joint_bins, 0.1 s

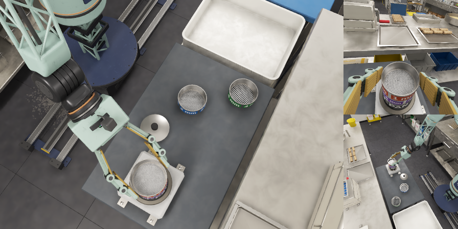R joints 47 45 117 138 37 16, 754 -566 180, 76 -21 -62, -27 -96 0, 104. Torso joints 161. Camera 869 -639 983, -16 30 -94, 87 49 0

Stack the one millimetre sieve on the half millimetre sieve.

128 128 128 128 128 128 175 128
